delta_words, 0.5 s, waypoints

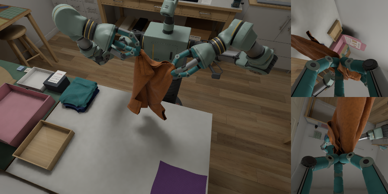R -31 340 453, 90 42 -9, 20 -24 95, 0, tips 0 -10 143, 7 3 143, -7 1 142. L 104 398 402, -83 51 -23, -14 -58 -80, 0, tips 0 9 143, 5 -3 142, -5 -4 142. Base. Camera 863, 0 81 59, 100 0 0

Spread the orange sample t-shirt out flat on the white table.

R left 5 up 3 near 1 tipright 1 open 23t500521486i472484476m527487477 L right 13 up 55 tipnear 14 ccw 7 tipright 12 open 22t500480486i474515477m525515477 B500500500
